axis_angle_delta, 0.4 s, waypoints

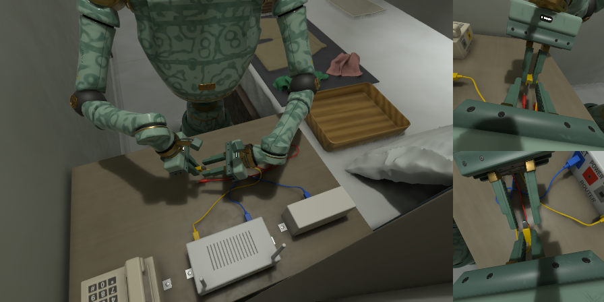R 427 -75 90, 6 42 -91, 99 -14 0, 12. L 433 -40 101, -13 -90 -42, -99 14 0, 31. Base. Camera 799 -56 702, -57 12 -82, 17 98 2

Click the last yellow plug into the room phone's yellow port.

right position: 0.0 0.0 0.0; gripper: 0.0
left position: 0.0 -0.1 -0.1; rotation: 0.63 -0.18 0.75 0.1; gripper: 0.0
base: 0.0 0.0 0.0
